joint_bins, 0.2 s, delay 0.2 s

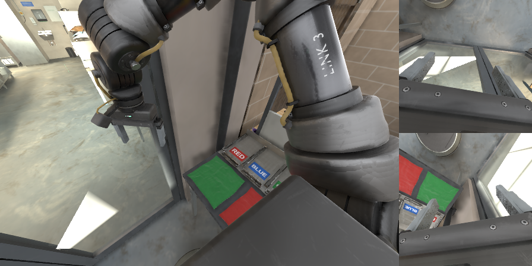R joints 142 2 -128 106 -39 43 -127, 461 -45 461, -2 3 -100, 61 79 1, 110. L joints -9 129 18 129 -67 33 146, 355 437 454, 0 0 -100, 0 100 0, 110. Torso joints 917. Base. Head -32 43. Camera 122 -42 762, 62 -38 -68, -52 -85 0

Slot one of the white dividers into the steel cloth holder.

121 149 130 138 116 117 158 255 128 128 128 128 128 128 128 255 127 128 128 128 128 128
